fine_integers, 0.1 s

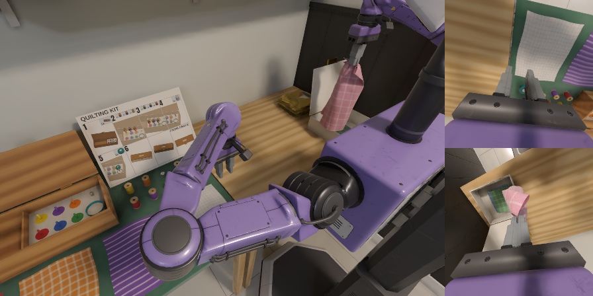R 382 -315 396, -2 1 -100, 19 98 0, 2. L 347 287 180, 0 0 -100, -1 100 0, 29. Base. Camera -65 541 717, 64 -38 -67, -53 -85 -2
38164,-31512,39625,-2951,-31053,-54,212,34693,28675,17988,85,-31411,48,2851,0,0,0

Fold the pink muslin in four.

38106,-33505,39615,-3501,-31069,15,302,34700,28686,17988,84,-31408,43,2851,-3,0,-1
